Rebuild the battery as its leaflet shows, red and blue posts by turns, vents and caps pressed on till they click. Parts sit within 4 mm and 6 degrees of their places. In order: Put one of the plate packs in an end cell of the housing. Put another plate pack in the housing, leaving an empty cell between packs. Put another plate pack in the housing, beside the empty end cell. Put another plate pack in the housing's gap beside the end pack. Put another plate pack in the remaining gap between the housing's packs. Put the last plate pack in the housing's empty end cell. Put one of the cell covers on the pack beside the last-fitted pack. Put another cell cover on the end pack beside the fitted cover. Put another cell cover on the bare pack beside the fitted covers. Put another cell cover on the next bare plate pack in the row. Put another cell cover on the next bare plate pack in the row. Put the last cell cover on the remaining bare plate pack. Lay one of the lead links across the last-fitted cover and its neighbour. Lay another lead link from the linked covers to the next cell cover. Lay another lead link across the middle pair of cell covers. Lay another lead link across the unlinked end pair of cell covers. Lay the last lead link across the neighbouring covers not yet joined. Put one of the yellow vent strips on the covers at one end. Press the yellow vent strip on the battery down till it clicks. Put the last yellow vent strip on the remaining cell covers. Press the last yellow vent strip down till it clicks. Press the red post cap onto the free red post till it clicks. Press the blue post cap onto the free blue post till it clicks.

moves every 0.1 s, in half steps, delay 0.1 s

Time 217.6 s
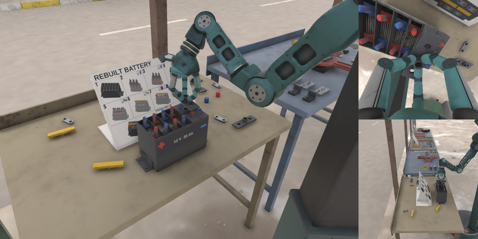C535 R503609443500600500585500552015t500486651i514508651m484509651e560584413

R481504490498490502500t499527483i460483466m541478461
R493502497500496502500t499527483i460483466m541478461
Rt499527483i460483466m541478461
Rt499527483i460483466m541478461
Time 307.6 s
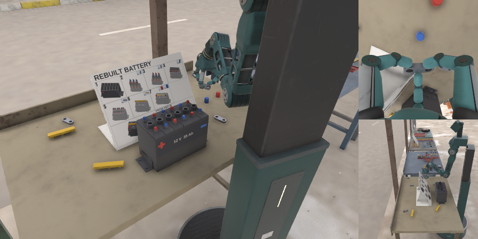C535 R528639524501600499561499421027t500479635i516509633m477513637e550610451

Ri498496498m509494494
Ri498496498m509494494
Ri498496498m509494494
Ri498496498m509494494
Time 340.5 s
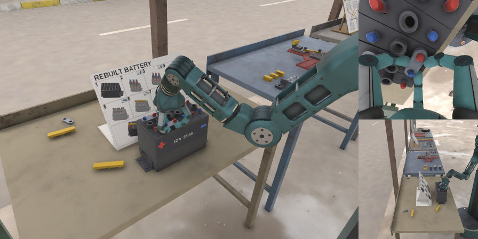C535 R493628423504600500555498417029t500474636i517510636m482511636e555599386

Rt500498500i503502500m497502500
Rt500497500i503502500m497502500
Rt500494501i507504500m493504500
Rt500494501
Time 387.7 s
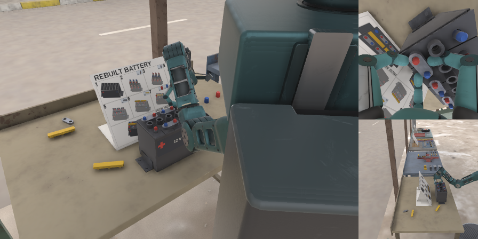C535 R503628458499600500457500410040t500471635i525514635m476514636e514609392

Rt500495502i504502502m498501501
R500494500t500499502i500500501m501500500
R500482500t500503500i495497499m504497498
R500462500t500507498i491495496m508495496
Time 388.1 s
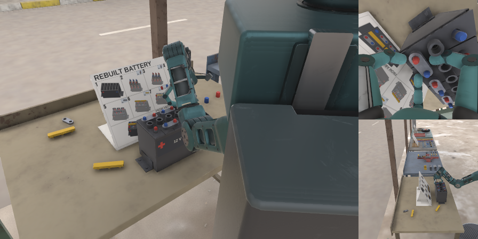C535 R503628458499600500457500410046t500467637i527516636m475515636e514609392

R498444500t500507496i491495495m508495496
R493428504500498500500t500499500i503502501m496502502
R486418510500492500500
R481412515500488500500
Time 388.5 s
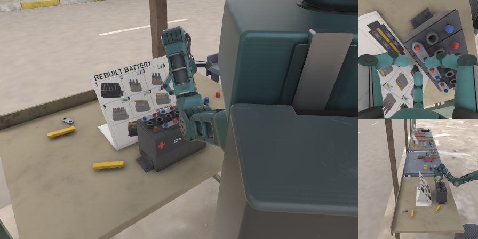C535 R502615459499600501458500409034t500472635i522512634m479512634e512603396

R477412516500488500500
R479418513500490500500
R481424507500490498500
R486438501500492498500
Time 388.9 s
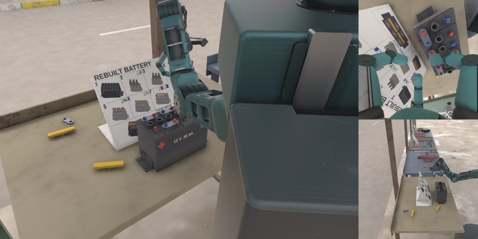C535 R497597461500600500466500406043t500470636i526515636m474515636e508589402

R492456494
R496474493498498500500
hold
hold
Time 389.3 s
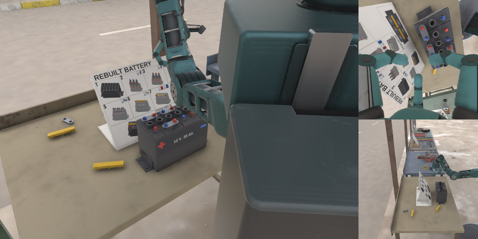C535 R496588461500600500469500405044t500470636i526515636m474515636e506581405

hold
hold
B501500501
B504500506
B510500516
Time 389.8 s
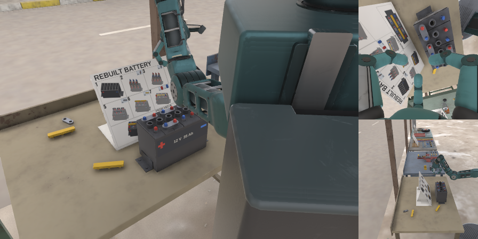C535 R496588461500600499469499405044t500470636i526515636m474515636e506581405

B517500526
R497502505500500500500 B523501535
B529501543
R496502503 B534501550
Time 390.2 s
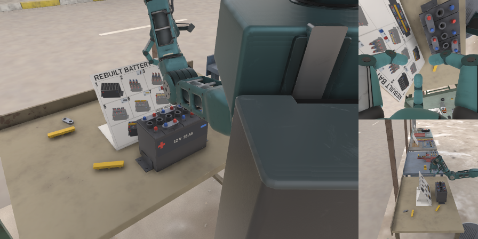C535 R484588463500600500477500403044t500470636i526515636m474515636e499581409

B539502558
B543502567
R496502500 B547503572
B549503576
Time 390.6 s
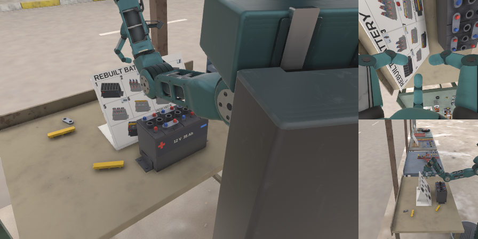C535 R458588469500600500494500400044t500470636i526515636m474515636e482581418

B551504579
B552504581
B552504581
B551504579
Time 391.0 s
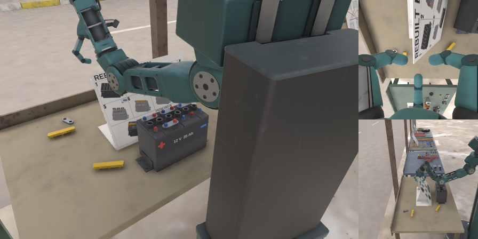C535 R421588468500600500518500402044t500470636i526515636m474515636e456581424

B550504577
B548504573
B544503568
B540503562
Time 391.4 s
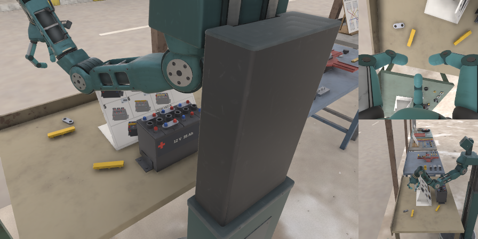C535 R385588459500600500540499408044t500470636i526515636m474515636e430581424

B536502555
B532502547
R503498500 B526502539
B519501530
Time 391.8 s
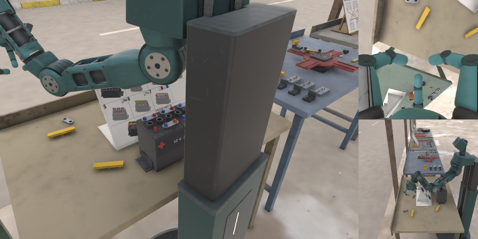C535 R361588447501600500555500417044t500470636i526515636m474515636e412581420

R504498501 B512501519
B506501511
hold
R504498501
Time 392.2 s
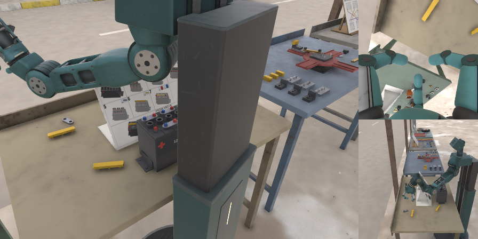C535 R353588442501600500560499420044t500470636i526515636m474515636e405581418

hold
hold
hold
hold
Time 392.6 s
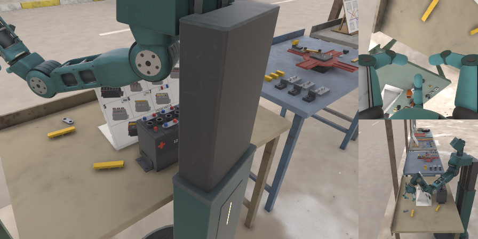C535 R354588442500600500560500420044t500470636i526515636m474515636e405581418

hold
hold
hold
R499502501t500499500i501501500m498501500 B500500500
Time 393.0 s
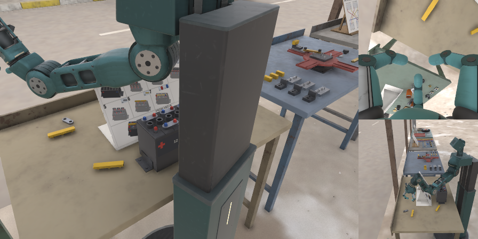C535 R353588441500600500561500420044t500470636i526515636m474515636e405581418

R501510508500504500500
R502522515500510500500
R506536527501520501500
R508550536501526501500
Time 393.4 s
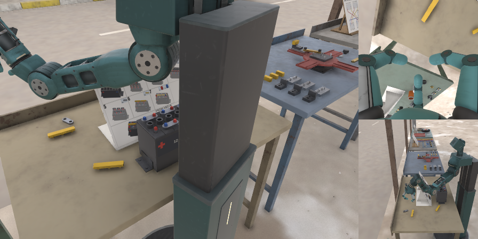C535 R354591443500600500556500417046t500469636i527516636m473516636e406582419

R515564546500534500500
R521572551500542500500
R524576554500544500500
R526576555500544500500
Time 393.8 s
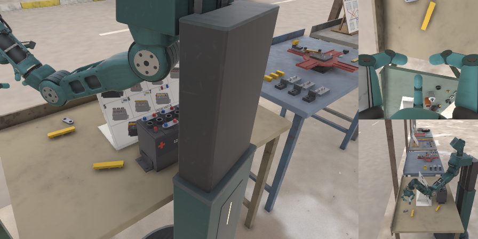C535 R357606454500600500532500405046t500469636i527516636m472516636e410590422

R529576555500544500500
R527576554500544500500
R527576554500546500500
R529576552501546499500
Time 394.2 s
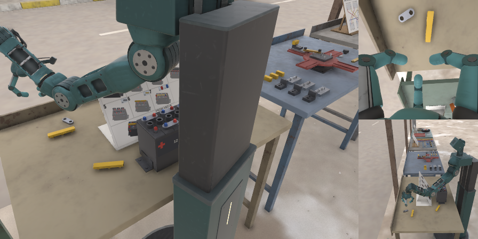C535 R363622465500600499499499400046t500469636i527516636m472516636e415598427

R529576552501544499500
R527574554501542501500
R526570549501540501500
R524562542500538500500
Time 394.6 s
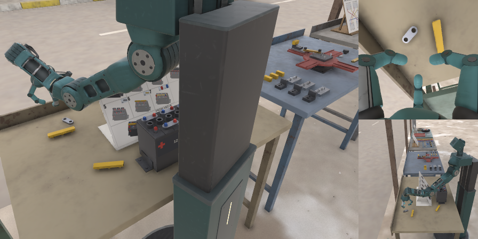C535 R369638477500600500467500406046t500469636i527516636m472516636e419601432

R518548534500530500500
R511532523500520500500
R506516514
hold
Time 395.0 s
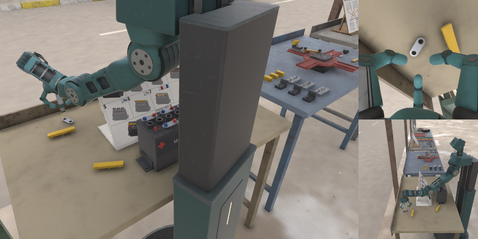C535 R373648483500600499449499414046t500469636i527516636m472516636e421599436

hold
hold
R501520496
R501540493501502499500
R502554491
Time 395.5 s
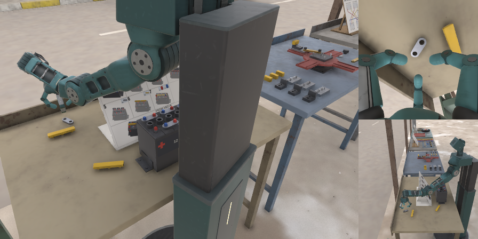C535 R373649483500600500449500414046t500469636i527516636m472516636e421599436

R502558491501500501500
R502558494
R501548499
R499534501
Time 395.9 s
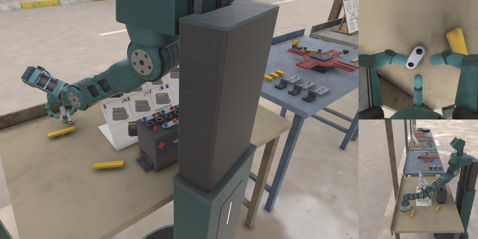C535 R373662482500600500448500414046t500469636i527516636m472516636e422602434

R500522500
R500510500
hold
Ri500500501
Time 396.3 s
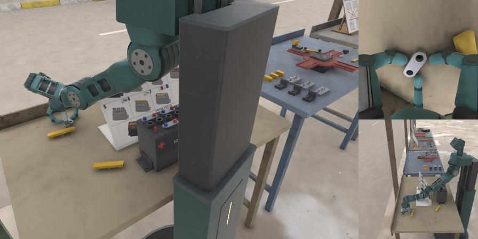C535 R373667482500600500448500414046t500469636i527516636m473516636e422602435

hold
Rt500501501i498499501m502499501
Rt500504500i496498500m504498500
hold
Rt500505500i496498500m504498500
Rt500504500i496498500m504498500
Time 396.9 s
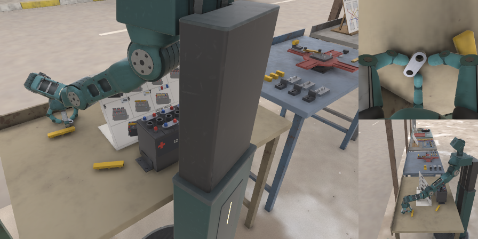C535 R373667482500600500448500414040t500472636i524514636m475514636e422602435

Rt500499500i496498500m504498500
Ri496498500m504498500
Rt500499500i499500500m501499500
Rt500504499i497498498m503498498
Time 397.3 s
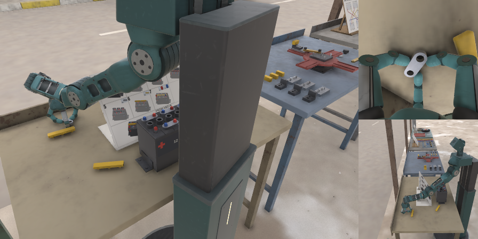C535 R373667482500600500448500414034t500473636i521512636m479512636e422602435

Rt500507497i494497496m506497496
R500500500t500507497i493496495m507496495
R500486500t500507497i492496496m508496496
R500470500
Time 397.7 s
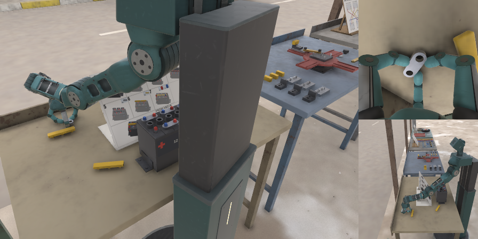C535 R374667482500600500448500414029t500474636i518511635m482511635e422602435

R499446501t500508497i494497497m506497497
R497426503
R488406508
R480398514
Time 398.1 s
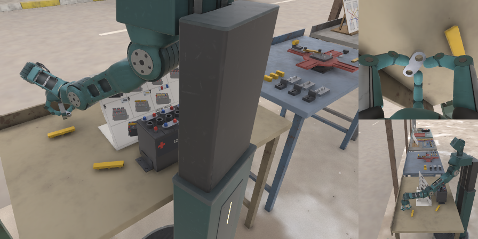C535 R373654482500600501448500414027t500473637i517510635m483510635e422602435

R478402515
R482412514
R485430511
R489450509
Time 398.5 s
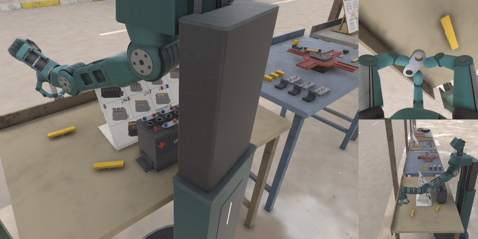C535 R368634485500600501448500414027t500473637i517510635m483510635e417590438

R495474503
hold
hold
R500498500
hold
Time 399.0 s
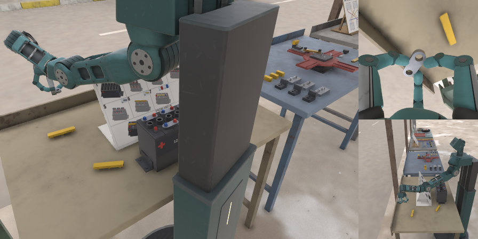C535 R367629486500600500448500414027t500473637i517510635m483510635e415585439

R500492500e500492500
R500482500e500482500
R500470500e500470500
R500460500e500460500
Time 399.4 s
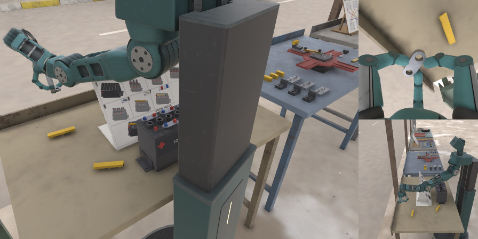C535 R367627486500600500448500414027t500473637i517510635m483510635e415583439

R500450500e500454500
R500446500e499452501
R501452499e500456500
R501454499e500456500
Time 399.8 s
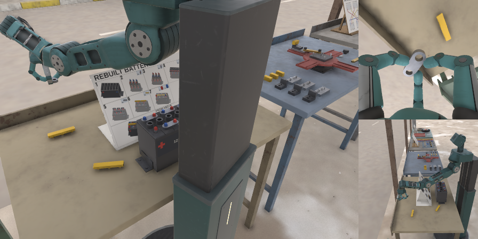C535 R367616486500600500448500414027t500473637i517510635m483510635e414574439

R500452500e500454500
R500456500e500456500
R501458501e500458500
R500458500e500458500
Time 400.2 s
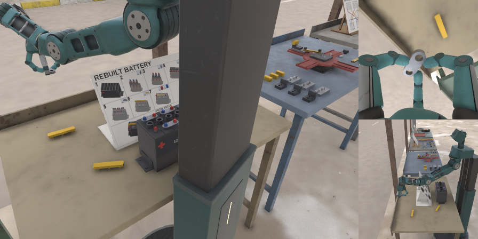C535 R367607486500600500448500414027t500473637i517510635m483510635e414564439

R500456500e500458500
R501458499e500458500
R501458499e500456500
R500458500e500456500
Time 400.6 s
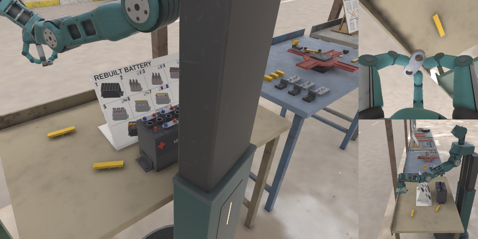C535 R367597486500600500448500414027t500473637i517510635m483510635e414555439

R500456500e500456500
R500454500e500456500
R500458500e500458500
R500468500e500462500
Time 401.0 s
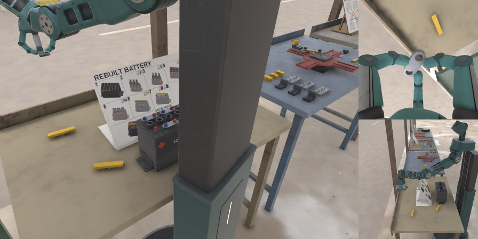C535 R367588486500600500448500414027t500473637i517510635m483510635e414546439

R500480500e501472499
hold
hold
R500498500
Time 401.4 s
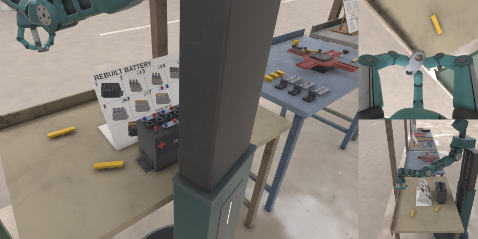C535 R367585486500600500448500414027t500473637i517510635m483510635e415540439

hold
hold
B500500499
B500500490
B500500473
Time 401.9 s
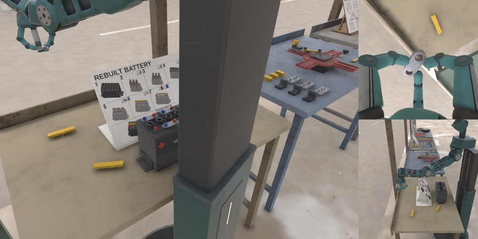C535 R367585486500600500448500414027t500473637i517510635m483510635e415540439

R503498503 B500500456
B500500443
R506498505 B500500436
R505498503 B500500433
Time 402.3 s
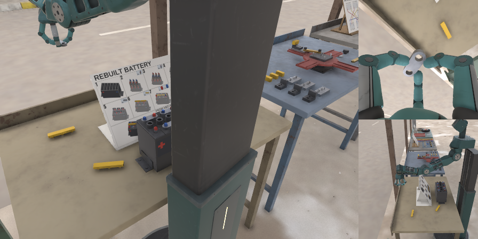C535 R382585504500600501437501422027t500473637i517510635m483510635e421540449

B500500436
B500500443
B500500456
R497498497 B500500472
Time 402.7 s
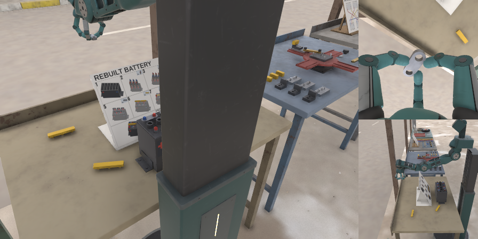C535 R406585524500600500424500435027t500473637i517510635m483510635e435540463

hold
R495500496 B494500499
B483500502
R500496496 B471500501
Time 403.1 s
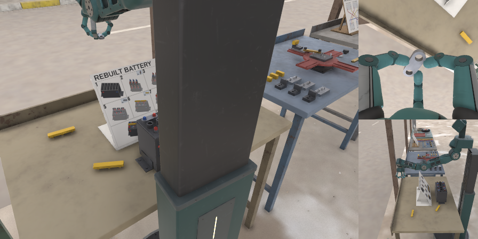C535 R411585526500600500422500438027t500473637i517510635m483510635e439540465

B460500502
B451500501
B444500501
B439500501
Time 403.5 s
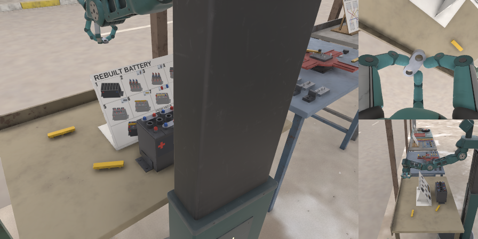C535 R421585510500600500422500438027t500473637i517510635m483510635e447540451

B435500501
B434500500
B434500500
B437500500
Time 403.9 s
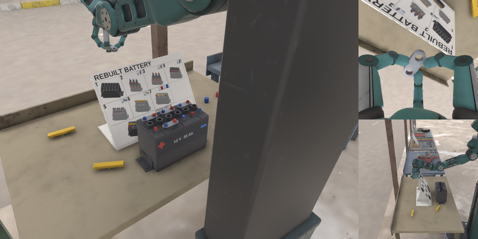C535 R435585486500600500422500438027t500473637i517510635m483510635e461540428

B442500500
B448500500
B456500500
B467500500
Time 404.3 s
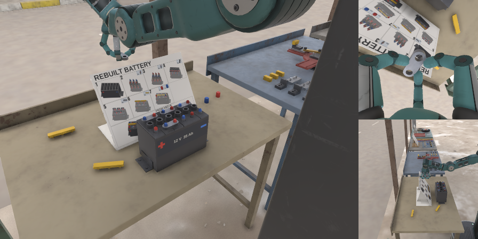C535 R448584464500600501422500438027t500473637i517510635m483510635e474540406

B478500500
B489500500
hold
hold
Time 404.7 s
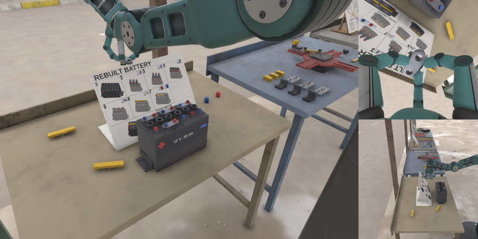C535 R452584457500600501422500438027t500473637i517510635m483510635e480540397

hold
hold
hold
hold
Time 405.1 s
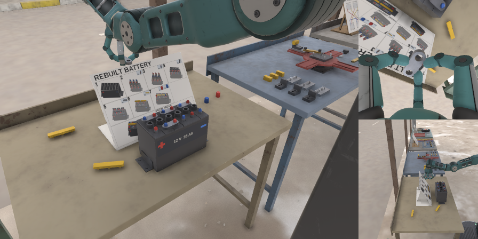C535 R451585458500600500422500438027t500473637i517510635m483510635e480540397

hold
hold
R503510503499510502500t500509495i496497498
R510522502498520506500
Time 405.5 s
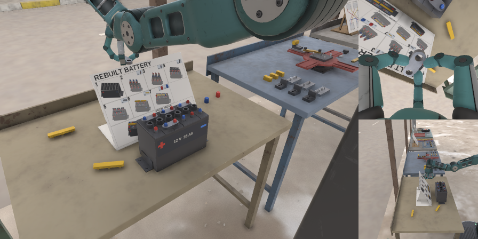C535 R452585458500600500421500438027t500473637i517510635m483510635e480540397

R516536502498534512500
R523550502498548516500
R528564506499562519500
R529574507500572522500
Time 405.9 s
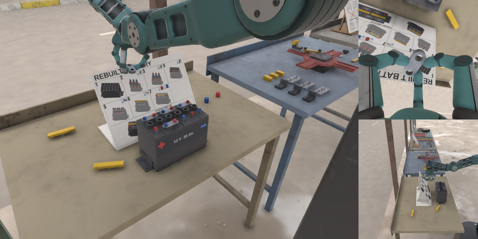C535 R455594459490600500407491464027t500473637i517510635m483510635e483541399

R529574507500576522500
R527570508503576520500
R525564508504576519500
R521558506504578517500
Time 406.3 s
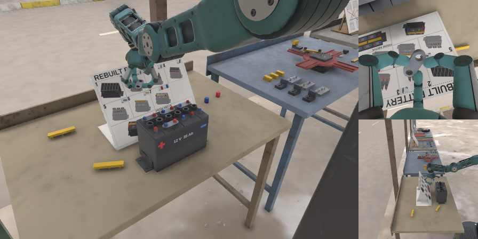C535 R461610461478597511405476518027t500473637i517510635m483510635e490548401

R519548505505578515500
R519540505505578510500
R518532503501578509500
R517524500500578506500
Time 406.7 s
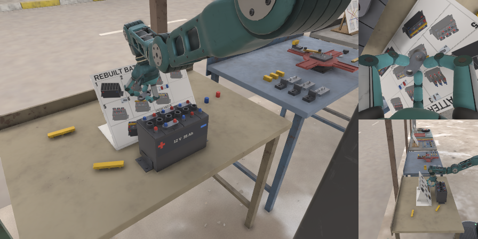C535 R465620462480594527433467566027t500473637i517510635m483510635e496554401

R519516496496580505500
R519508495494580504500
R523500492490578503500
R525496490489578502500
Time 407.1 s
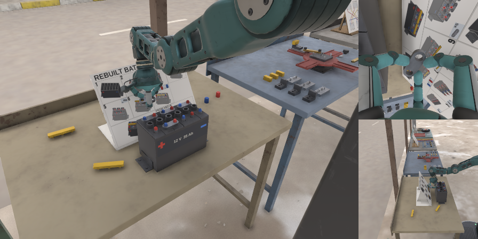C535 R469623461495595532483468593027t500473637i517510635m483510635e498555401

R527492491487578501500
R525490490486572503500
R517492496490544503500
R507498498496516500500
